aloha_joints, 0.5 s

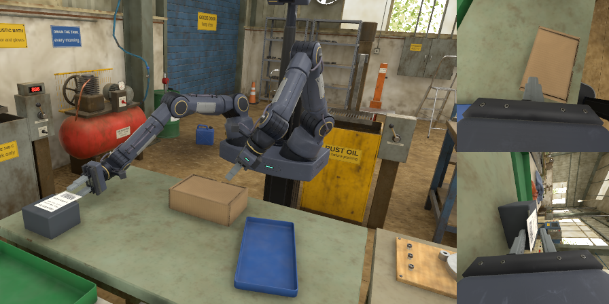R joints 12 78 -24 46 -41 -38 -56, 832 -346 82, 98 12 -17, 17 3 98, 31. L joints -27 43 -36 92 -131 -50 77, 551 84 168, 18 -53 -83, -95 -32 0, 0. Torso joints 580. Base. Camera 1407 586 612, -81 -48 -34, -53 85 6
[-0.477, 0.746, -0.627, 1.602, -2.292, -0.878, 1.338, 0.00, 0.217, 1.367, -0.416, 0.806, -0.716, -0.660, -0.970, 0.28, 0.580, 0.000, 0.000, 0.000]

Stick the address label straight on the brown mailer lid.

[-0.477, 0.746, -0.626, 1.601, -2.292, -0.879, 1.338, 0.00, 0.217, 1.366, -0.416, 0.805, -0.718, -0.656, -0.967, 0.00, 0.580, 0.000, 0.000, 0.000]
